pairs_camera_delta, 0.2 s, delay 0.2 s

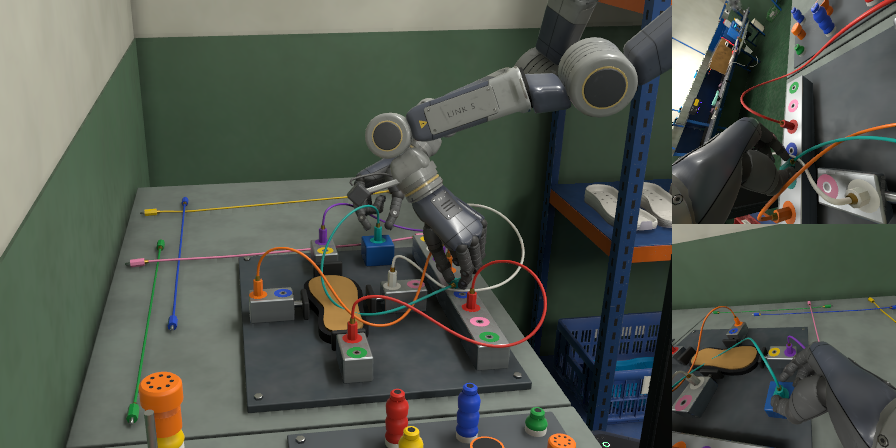R 72 -3 1362, 1 94 -35, -100 2 5, 11, tips 15 29 124, 15 66 125, 7 44 74, -9 40 66, -21 39 59. L 180 81 1191, 18 82 55, -66 -31 68, 2, tips 15 -35 124, 16 -60 125, 7 -44 72, -9 -40 64, -21 -40 58. Base. Camera 593, 0 -93 -38

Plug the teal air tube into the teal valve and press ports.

R: position x=+0 y=+0 z=+0 grip=-1 thumb thumb_x=+0 thumb_y=+0 thumb_z=+0 index index_x=+0 index_y=+1 index_z=+0 middle middle_x=+0 middle_y=+0 middle_z=+0 ring ring_x=+0 ring_y=+0 ring_z=+0 little little_x=+0 little_y=+0 little_z=+0 | L: position x=+0 y=+0 z=+0 rotation rx=+0.1 ry=+0.0 rz=+0.1 grip=-1 thumb thumb_x=+0 thumb_y=-2 thumb_z=-1 index index_x=+0 index_y=+1 index_z=+0 middle middle_x=+0 middle_y=+0 middle_z=-1 ring ring_x=+0 ring_y=+0 ring_z=-1 little little_x=+0 little_y=+0 little_z=+0 | base forward=+0 left=+0 turn_left=+0.0
